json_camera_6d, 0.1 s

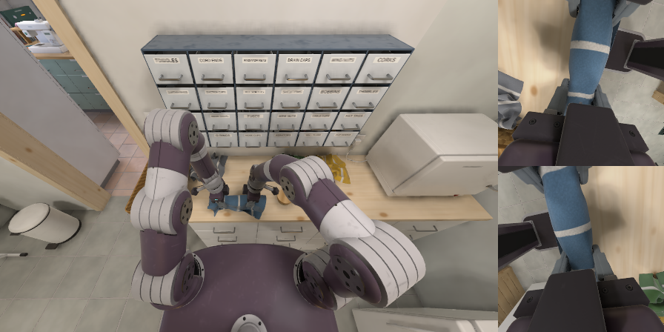R 3 162 787, -17 61 78, 1 -79 62, 43. L -119 164 783, 15 61 78, 1 78 -62, 45. Base. Head 0 52. Camera 824, 0 -62 -78
{"right": {"position": [0.003, 0.162, 0.787], "rotation": [-0.985, -0.111, -0.133, 0.005, -0.787, 0.617], "gripper": 0.043}, "left": {"position": [-0.119, 0.164, 0.783], "rotation": [0.989, -0.104, -0.108, 0.015, 0.783, -0.622], "gripper": 0.045}, "base": [0.000, 0.000, 0.000], "head": [-0.001, 0.899]}

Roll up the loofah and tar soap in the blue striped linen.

{"right": {"position": [0.003, 0.190, 0.775], "rotation": [-0.985, -0.110, -0.135, 0.002, -0.782, 0.624], "gripper": 0.041}, "left": {"position": [-0.119, 0.192, 0.771], "rotation": [0.990, -0.093, -0.106, 0.006, 0.777, -0.630], "gripper": 0.042}, "base": [0.000, 0.000, 0.000], "head": [0.002, 0.899]}
